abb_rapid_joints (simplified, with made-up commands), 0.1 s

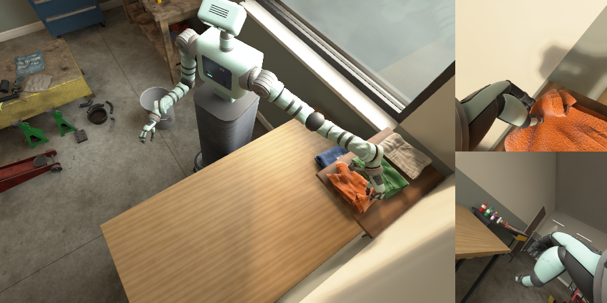R joints -1 8 -10 110 18 -37 21, 485 -163 173, 57 26 -78, 81 0 59, 42, tips 13 12 105, 18 67 105, 4 67 105. L joints -14 66 71 57 63 -75 13, 135 900 357, 12 22 -97, -46 -85 -25, 7, tips 13 -25 105, 18 -51 108, 4 -39 98. Torso joints 378. Base. Camera 788 598 1342, -39 -28 -88, -61 79 3
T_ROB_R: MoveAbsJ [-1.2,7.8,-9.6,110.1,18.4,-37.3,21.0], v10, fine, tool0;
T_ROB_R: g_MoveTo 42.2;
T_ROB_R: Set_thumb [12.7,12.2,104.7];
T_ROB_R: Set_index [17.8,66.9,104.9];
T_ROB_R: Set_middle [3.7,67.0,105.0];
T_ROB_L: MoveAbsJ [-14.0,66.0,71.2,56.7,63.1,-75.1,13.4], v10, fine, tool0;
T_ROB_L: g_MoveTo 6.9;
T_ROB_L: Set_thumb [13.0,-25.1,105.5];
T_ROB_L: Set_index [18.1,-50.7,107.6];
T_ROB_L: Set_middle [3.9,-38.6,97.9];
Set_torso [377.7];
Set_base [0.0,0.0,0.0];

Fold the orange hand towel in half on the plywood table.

T_ROB_R: g_MoveTo 42.6;
T_ROB_R: Set_thumb [12.6,12.3,104.7];
T_ROB_R: Set_index [17.5,67.4,105.0];
T_ROB_R: Set_middle [3.8,67.0,105.0];
T_ROB_L: MoveAbsJ [-12.5,65.6,69.2,54.5,59.2,-69.2,12.6], v100, fine, tool0;
T_ROB_L: g_MoveTo 0.0;
T_ROB_L: Set_thumb [12.7,-28.6,104.8];
T_ROB_L: Set_index [18.3,-53.5,107.9];
T_ROB_L: Set_middle [4.2,-36.3,96.6];
Set_base [0.1,0.0,0.0];
